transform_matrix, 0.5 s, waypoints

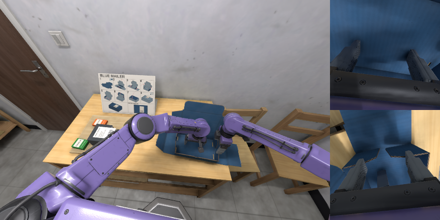R 479 -241 86, -3 0 -100, -100 4 3, 78. L 504 -113 16, 8 0 -100, 0 100 0, 94. Base. Head 9 48. Camera 121 14 731, 66 10 -74, 16 -99 0
right matrix: -0.036 -0.999 -0.033 0.479 -0.999 0.036 0.001 -0.241 0.000 0.033 -0.999 0.086; gripper: 0.078
left matrix: -0.996 0.003 0.084 0.504 0.003 1.000 -0.001 -0.113 -0.084 -0.001 -0.996 0.016; gripper: 0.094
base: 0.000 0.000 0.000
head: 0.157 0.839

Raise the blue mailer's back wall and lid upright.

right matrix: -0.036 -0.999 0.005 0.484 -0.999 0.036 -0.003 -0.244 0.003 -0.005 -1.000 0.067; gripper: 0.044
left matrix: -0.996 -0.006 0.084 0.506 -0.006 1.000 0.004 -0.112 -0.084 0.003 -0.996 0.006
